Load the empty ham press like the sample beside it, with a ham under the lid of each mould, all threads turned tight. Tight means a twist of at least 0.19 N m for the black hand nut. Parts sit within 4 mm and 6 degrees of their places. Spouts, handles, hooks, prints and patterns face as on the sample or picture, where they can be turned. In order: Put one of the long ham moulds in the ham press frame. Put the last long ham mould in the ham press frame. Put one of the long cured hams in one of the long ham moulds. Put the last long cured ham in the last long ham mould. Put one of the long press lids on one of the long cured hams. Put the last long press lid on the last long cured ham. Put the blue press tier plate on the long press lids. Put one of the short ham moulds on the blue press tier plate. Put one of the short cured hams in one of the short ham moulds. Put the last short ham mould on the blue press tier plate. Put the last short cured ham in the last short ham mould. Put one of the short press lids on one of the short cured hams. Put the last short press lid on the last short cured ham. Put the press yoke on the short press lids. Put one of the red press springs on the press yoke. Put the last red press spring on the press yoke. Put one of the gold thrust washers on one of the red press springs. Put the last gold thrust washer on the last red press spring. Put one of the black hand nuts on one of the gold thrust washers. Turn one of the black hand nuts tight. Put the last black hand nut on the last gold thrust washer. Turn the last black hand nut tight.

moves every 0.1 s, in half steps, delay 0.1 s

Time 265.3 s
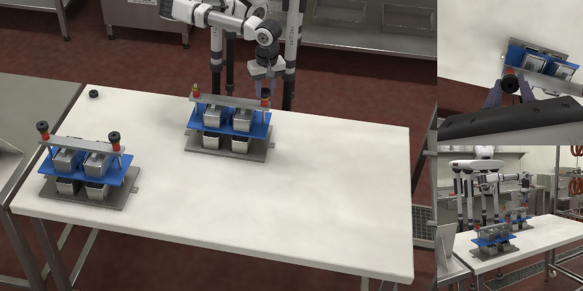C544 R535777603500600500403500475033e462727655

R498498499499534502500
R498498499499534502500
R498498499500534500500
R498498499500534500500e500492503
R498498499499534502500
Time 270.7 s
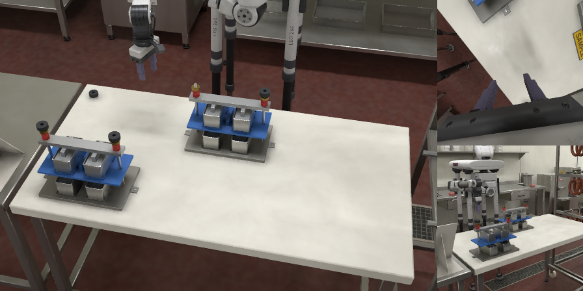C544 R434788646501600500452500412055e442743735

R405538540502460501500
R406538541502460501500
R406538541500460503500
R406538541499460502500
R408540540500460500500
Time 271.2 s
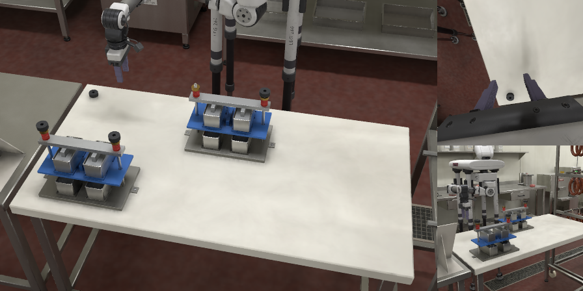C544 R409798656500600500486500401055e442751739

R408542540502460501500
R409544538500460503500
R412546537499460502500
R422550533500464500500
R438552525500470500500
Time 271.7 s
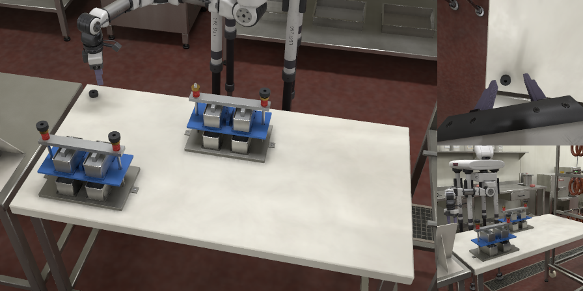C544 R386809666501600500521500402055e441757737

R466546513500480503500
R488534503
R498522499
R501514498500500500500
R501506498
